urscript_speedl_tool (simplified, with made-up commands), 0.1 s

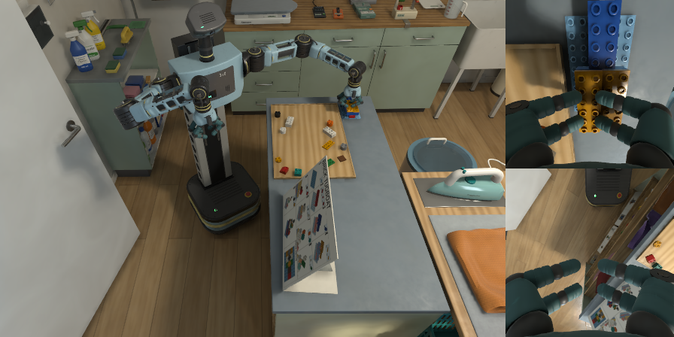R -201 891 972, 0 100 0, 86 0 50, 19, tips 19 -18 109, 19 17 109, -19 17 109, -19 -17 109. L 481 1130 1438, -1 100 0, 100 1 -2, 14, tips 19 14 109, 19 -17 108, -19 -15 109, -19 14 109. Base. Camera 2037, -2 75 67, 100 3 0

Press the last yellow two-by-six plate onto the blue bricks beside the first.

right: speedl(in_tool([0.000, 0.000, 0.000, 0.00, 0.00, 0.00]), a=5)
right: rq_move(212)
right: set_thumb([0.000, 0.000, 0.000])
right: set_index([0.000, 0.000, 0.000])
right: set_middle([0.000, 0.000, 0.000])
right: set_ring([0.000, 0.000, 0.000])
left: speedl(in_tool([0.000, 0.000, 0.000, 0.00, 0.00, 0.00]), a=5)
left: rq_move(217)
left: set_thumb([0.000, 0.061, 0.021])
left: set_index([0.000, -0.085, 0.033])
left: set_middle([0.000, -0.097, 0.046])
left: set_ring([0.000, 0.092, 0.045])
set_base([0.000, 0.000, 0.00])
